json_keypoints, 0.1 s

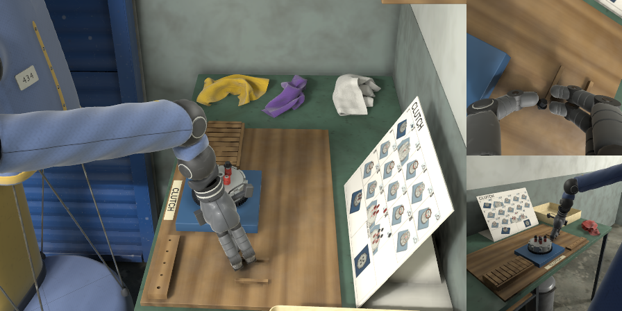R 750 -280 820, 29 7 -95, 55 -83 11, 18, tips 0 -21 158, 15 19 160, -15 19 160. Base. Camera 1049 -1318 1805, -23 80 -56, 96 26 -3
{"arm": {"points": [714.7, -287.7, 934.8, 739.1, -264.0, 818.1, 760.1, -295.5, 822.4], "thumb": [0.0, -21.2, 158.3], "index": [15.2, 19.4, 160.1], "middle": [-15.2, 19.4, 159.9]}, "base": [0.0, 0.0, 0.000]}

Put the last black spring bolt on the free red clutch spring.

{"arm": {"points": [715.1, -287.8, 934.2, 739.3, -263.8, 817.6, 760.6, -295.0, 821.8], "thumb": [0.0, -21.0, 158.3], "index": [15.2, 19.1, 160.2]}}
